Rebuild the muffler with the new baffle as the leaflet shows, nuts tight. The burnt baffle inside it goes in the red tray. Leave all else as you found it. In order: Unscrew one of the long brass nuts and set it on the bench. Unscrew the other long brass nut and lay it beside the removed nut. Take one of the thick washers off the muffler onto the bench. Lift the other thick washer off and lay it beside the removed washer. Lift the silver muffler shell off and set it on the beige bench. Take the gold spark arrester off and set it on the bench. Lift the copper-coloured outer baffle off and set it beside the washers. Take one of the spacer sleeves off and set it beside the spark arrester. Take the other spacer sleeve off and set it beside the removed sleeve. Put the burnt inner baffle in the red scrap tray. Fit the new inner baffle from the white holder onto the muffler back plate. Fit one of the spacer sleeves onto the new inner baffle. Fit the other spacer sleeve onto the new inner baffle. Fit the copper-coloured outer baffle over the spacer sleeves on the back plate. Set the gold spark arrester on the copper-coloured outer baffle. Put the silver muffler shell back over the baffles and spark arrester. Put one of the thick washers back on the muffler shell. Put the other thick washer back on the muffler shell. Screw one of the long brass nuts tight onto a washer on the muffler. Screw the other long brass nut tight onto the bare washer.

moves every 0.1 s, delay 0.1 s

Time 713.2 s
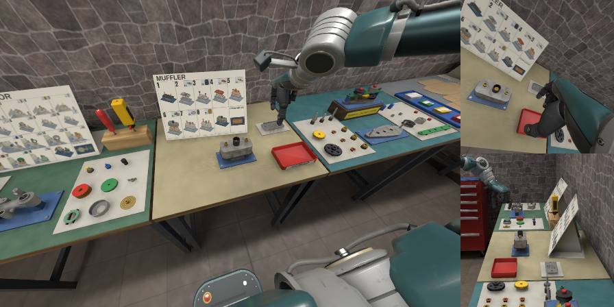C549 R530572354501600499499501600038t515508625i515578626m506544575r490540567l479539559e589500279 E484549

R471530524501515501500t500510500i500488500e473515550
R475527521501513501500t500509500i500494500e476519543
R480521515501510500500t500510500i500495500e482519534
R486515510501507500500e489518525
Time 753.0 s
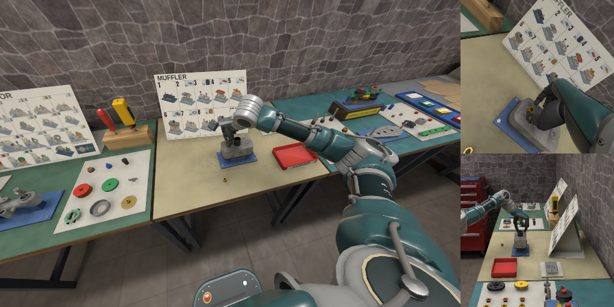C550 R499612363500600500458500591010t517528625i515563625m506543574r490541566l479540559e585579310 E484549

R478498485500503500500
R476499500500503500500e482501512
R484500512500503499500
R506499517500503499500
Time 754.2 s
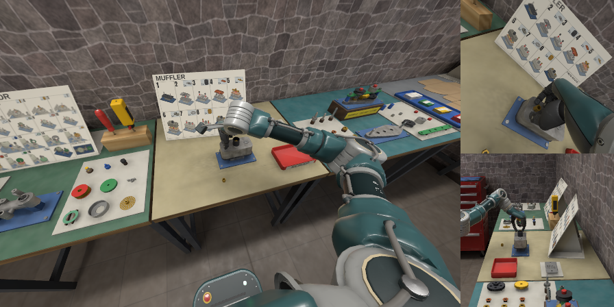C550 R493612361500600501473499596008t514531624i515564625m506543574r490541566l479540559e577581314 E484549

R523499508500503500500
R523499494500503500500
R513500485500504500500t492504499e513496493
R491500483500503500500
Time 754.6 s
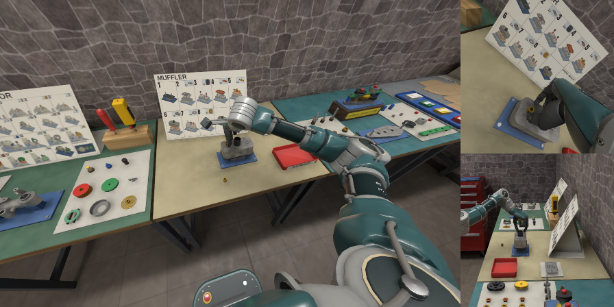C550 R500612362499600500477500597009t516529625i515563625m506543574r490541566l479540559e583580311 E484549

R475499490500503499500t500501500
R477500504500503499500t501500500
R489499514500503500500
R510498515500503500500
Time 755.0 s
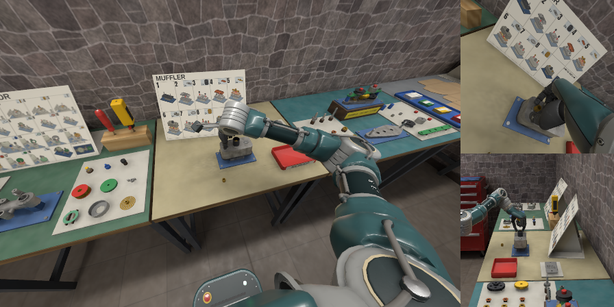C550 R493612361500600500482500598008t515531624i515564625m506543574r490541566l479540559e576581315 E484549

R523499506500503500500
R522500492501504500500
R511500483501504500500t493504499
R489500483500503500500
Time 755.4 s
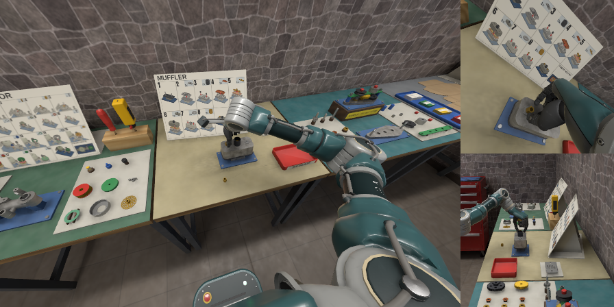C550 R500611361500600501487499599009t516529625i515563625m506543574r490541566l479540559e581580312 E484549

R474499492500503500500t500501500
R478499507500503500500e479501511
R490500516499503499500e489497507
R512499514500503500500e507495498
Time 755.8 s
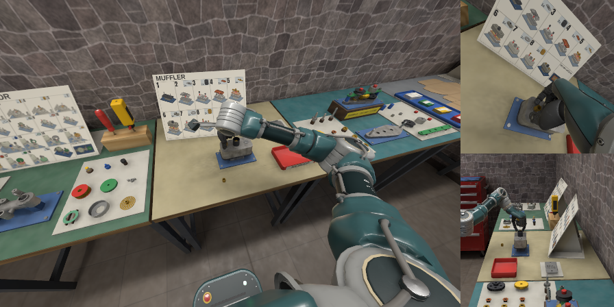C550 R493612360500600501491499600008t515530624i515564626m506543574r490541566l479540559e574582315 E484549

R524499504500503500500
R522499490500504500500
R510500482501504500500t492504499
R488500484501503500500
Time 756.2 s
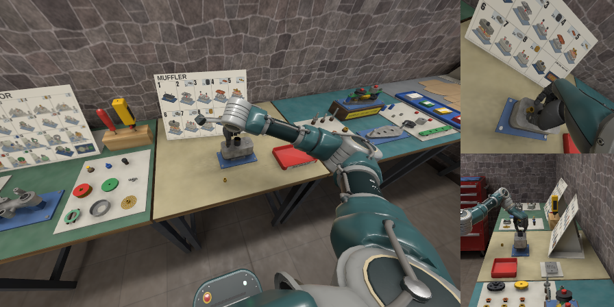C550 R500611362500600500497500600010t517528625i515563625m506543574r490541566l479540559e579580314 E484549

R473500492500503499500
R478499498
R489499497t501500500
hold
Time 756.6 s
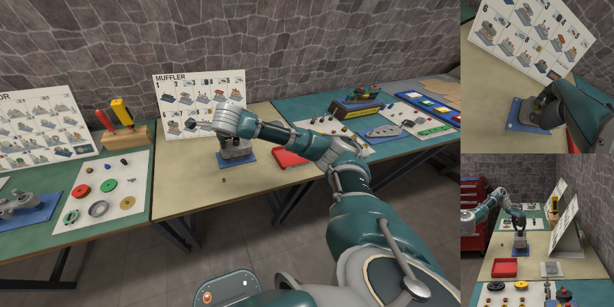C550 R493611358500600500501500600008t514531624i515564625m506543574r490541566l479540559e572582316 E484549

hold
R500500499
hold
hold
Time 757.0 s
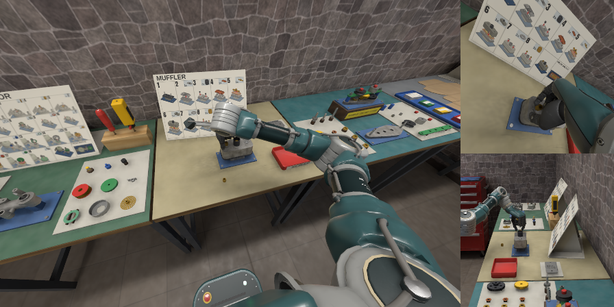C550 R493611358500600501500499600008t515530624i515563625m506543574r490541566l479540559e572582316 E484549

R499500499
hold
R499500499
R499500499
hold
R500499505500501500500
R500499515500502500500
R506499516500503500500
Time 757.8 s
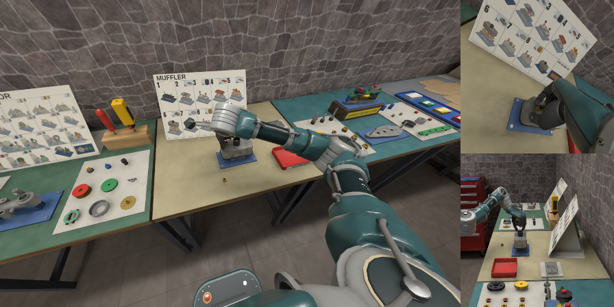C550 R493612359500600500501500600008t515530624i515563625m506543574r490541566l479540559e572582316 E484549

R519500508500503500500
R522499495501503500500
R515499483501504500500t494503499e515498493
R498500482500504500500t494505499
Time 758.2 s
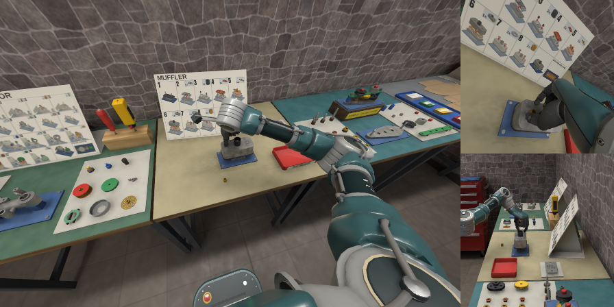C550 R500611362500600501506499600010t517528625i515563625m506543574r490541566l479540559e577581314 E484549

R478500490500503500500t498501500
R474499504500503499500
R485499515500503500500t501500500
R505499515500503500500
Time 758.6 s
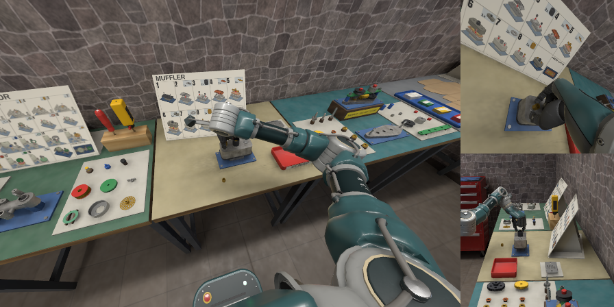C550 R493612361500600500511500599008t514530625i515564626m506543574r490541566l479540559e568582318 E484549

R523499505500503500500
R523499492500503500500
R513500482500504500500t493502499
R494500483500504500500t494505499e495499503
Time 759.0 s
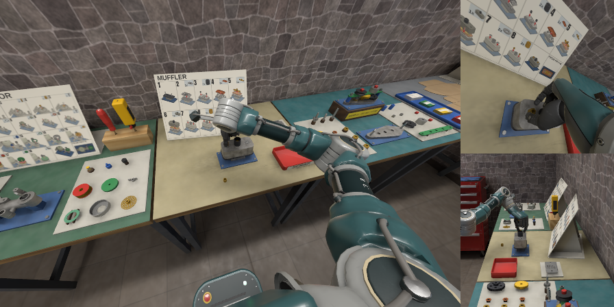C550 R500611362500600500515500599011t519527625i515563625m506543574r490541566l479540559e574582316 E484549

R476500493500503499500t499501500e479501510
R476499507500503499500e476502510
R487499516500503500500e486500506
R507499514501503500500e503499499
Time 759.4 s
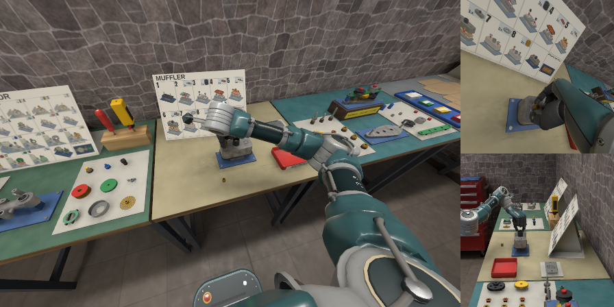C550 R493611361500600500521500598008t514530624i515564625m506543574r490541566l479540559e566582319 E484549

R523499503501503500500e518498493
R522499493500503500500
R510500490500503500500
R498501493t494506498
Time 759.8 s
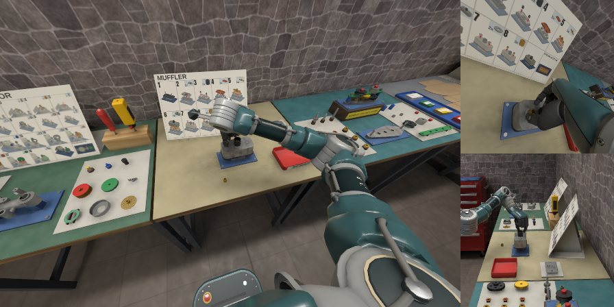C550 R500611362500600501526499597011t517527625i515563625m506543574r490541566l479540559e572582317 E484549

R489501496t499502499
R489500498
R494499499
hold
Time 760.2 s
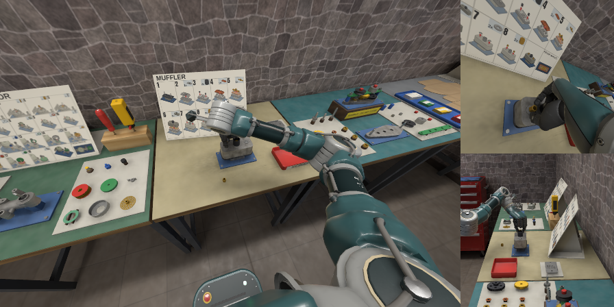C550 R497612361500600501526499596007t514531624i515563625m506543574r490541566l479540559e569582317 E484549

hold
R499499499
hold
hold
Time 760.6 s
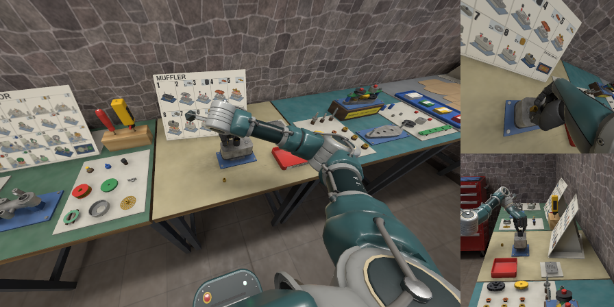C550 R497612361500600501526499596007t514531624i515563625m506543574r490541566l479540559e568582318 E484549

hold
hold
hold
R500499498
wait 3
Rt500503500i500495500
hold
